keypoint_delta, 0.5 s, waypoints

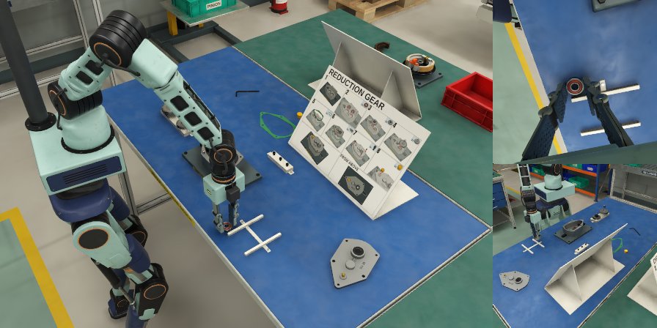R -67 1029 891, 0 100 0, 80 0 60, 31. Base. Camera 1057, -1 67 74, 100 1 0

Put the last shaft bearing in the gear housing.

R497446550506501503497500496
